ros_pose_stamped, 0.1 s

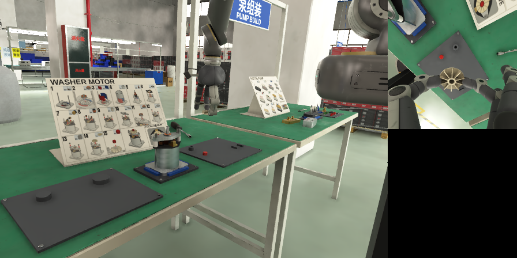R 505 -230 151, 0 -1 -100, 53 -85 1, 44, tips 0 -36 158, 30 112 166, 0 32 160, -30 113 166. Base. Camera 184 688 328, 37 -90 -24, -92 -39 5
pose: {position: {x: 0.5054, y: -0.2298, z: 0.1507}, orientation: {x: 0.962, y: 0.274, z: 0.001, w: 0.004}}
gripper: {position: 0.0441}
thumb: {thumb_x: 0.0000, thumb_y: -0.0358, thumb_z: 0.1580}
index: {index_x: 0.0303, index_y: 0.1118, index_z: 0.1662}
middle: {middle_x: 0.0000, middle_y: 0.0316, middle_z: 0.1599}
ring: {ring_x: -0.0303, ring_y: 0.1128, ring_z: 0.1665}
base: {forward: 0.0000, left: 0.0000, turn_left: 0.000}

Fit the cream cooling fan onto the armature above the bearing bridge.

pose: {position: {x: 0.5143, y: -0.1906, z: 0.1813}, orientation: {x: 0.960, y: 0.280, z: -0.003, w: -0.001}}
gripper: {position: 0.0291}
thumb: {thumb_x: 0.0000, thumb_y: -0.0328, thumb_z: 0.1570}
index: {index_x: 0.0303, index_y: 0.1119, index_z: 0.1661}
middle: {middle_x: 0.0000, middle_y: 0.0275, middle_z: 0.1585}
ring: {ring_x: -0.0303, ring_y: 0.1127, ring_z: 0.1666}
